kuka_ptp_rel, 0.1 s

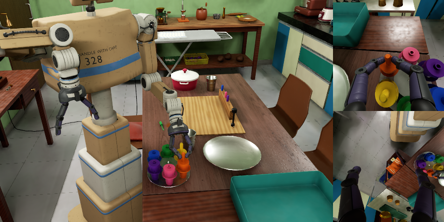R joints 116 43 -101 129 -84 19 85, 309 -270 361, 0 0 -100, 0 100 0, 126, tips 0 -74 146, 0 74 147. L joints 2 -1 -13 89 -18 -40 90, 473 92 119, 67 -40 -62, -52 -85 0, 12, tips 0 14 146, 0 -15 146. Torso joints 615. Base. Camera 1178 -628 882, -65 59 -48, 68 74 -2

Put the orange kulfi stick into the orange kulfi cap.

L: GRIP(18.0)
